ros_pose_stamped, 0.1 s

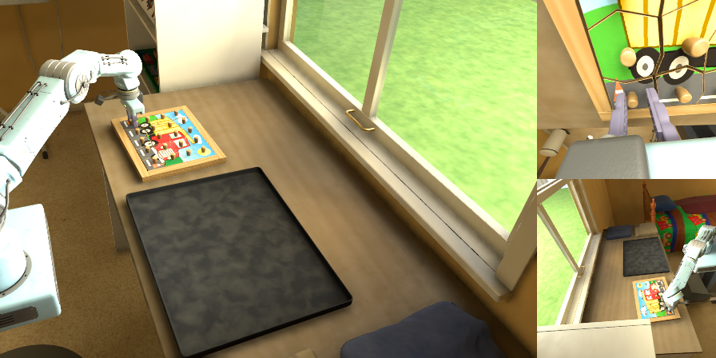R 488 562 801, 0 0 -100, 17 -99 0, 25. Base. Camera 254 -912 1689, 37 70 -61, 91 -41 7
pose: {position: {x: 0.4884, y: 0.5622, z: 0.8008}, orientation: {x: 0.996, y: 0.086, z: 0.001, w: 0.000}}
gripper: {position: 0.0249}
base: {forward: 0.0000, left: 0.0000, turn_left: 0.000}

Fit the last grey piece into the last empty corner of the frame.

pose: {position: {x: 0.4885, y: 0.5631, z: 0.8048}, orientation: {x: 0.996, y: 0.087, z: 0.001, w: 0.000}}
base: {forward: -0.0001, left: 0.0000, turn_left: 0.000}
